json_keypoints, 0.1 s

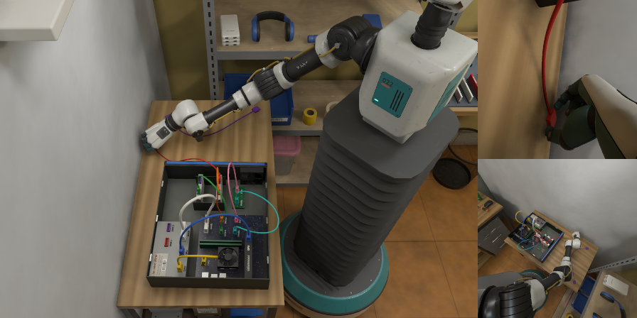R 428 -673 12, 16 -65 -74, 98 22 2, 17, tips 13 24 124, 15 69 125, 7 43 74, -10 40 66, -21 39 60. Base. Camera 857 248 1215, -42 -42 -81, -71 70 0
{"arm": {"points": [408.9, -594.9, 101.2, 410.0, -677.4, 12.1, 446.6, -669.2, 12.8], "thumb": [13.3, 23.5, 124.3], "index": [15.2, 68.8, 125.1], "middle": [6.6, 43.2, 74.2], "ring": [-10.2, 40.0, 66.3], "little": [-21.0, 38.6, 60.0]}, "base": [0.0, 0.0, 0.000]}

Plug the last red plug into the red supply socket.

{"arm": {"points": [408.0, -595.3, 97.6, 411.9, -676.8, 8.2, 441.9, -670.1, 8.7], "thumb": [15.3, 29.0, 124.3], "index": [15.2, 64.8, 125.1], "middle": [6.5, 43.1, 74.2], "ring": [-10.2, 40.0, 66.4], "little": [-20.6, 38.7, 60.1]}}
